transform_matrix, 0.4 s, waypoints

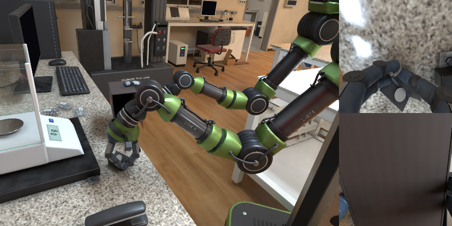R 750 113 951, 85 53 -2, 9 -11 99, 105, tips 0 -61 146, 12 61 147, -12 61 147. L 645 379 873, 0 0 -100, 87 50 0, 3, tips 0 12 144, 12 -3 145, -12 -12 146. Camera 392 898 1355, 21 -86 -47, -96 -27 8
right matrix: -0.526 0.091 0.845 0.750 0.839 -0.108 0.534 0.113 0.139 0.990 -0.019 0.951; gripper: 0.105; thumb: 0.000 -0.061 0.146; index: 0.012 0.061 0.147; middle: -0.012 0.061 0.147
left matrix: -0.495 0.869 0.000 0.645 0.869 0.495 -0.003 0.379 -0.003 -0.001 -1.000 0.873; gripper: 0.003; thumb: 0.000 0.012 0.144; index: 0.012 -0.003 0.145; middle: -0.012 -0.012 0.146

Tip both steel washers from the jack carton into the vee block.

right matrix: -0.526 0.090 0.845 0.750 0.839 -0.108 0.534 0.112 0.139 0.990 -0.019 0.951; gripper: 0.090; thumb: 0.000 -0.055 0.147; index: 0.012 0.055 0.148; middle: -0.012 0.055 0.148
left matrix: -0.610 0.792 -0.032 0.651 0.787 0.600 -0.140 0.356 -0.092 -0.111 -0.990 0.911; gripper: 0.002; index: 0.012 -0.002 0.145
